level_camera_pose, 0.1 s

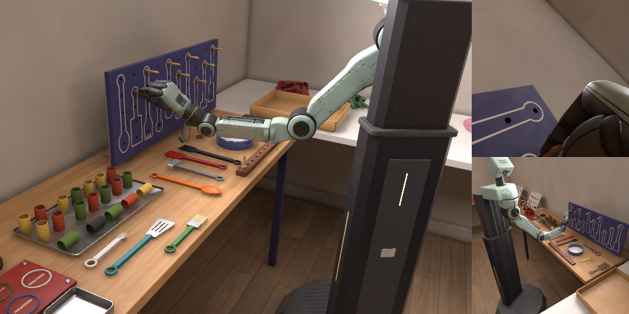R -307 473 1546, -92 -5 38, -15 -86 -48, 0, tips 20 44 148, 22 66 150, 8 54 76, -14 51 68. Base. Camera 744, 2 42 91, 100 -5 0
R423618637408495538485414452000t500500500i500500500m500500500r500500500 B500500500

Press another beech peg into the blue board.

Rt501513496i502488495
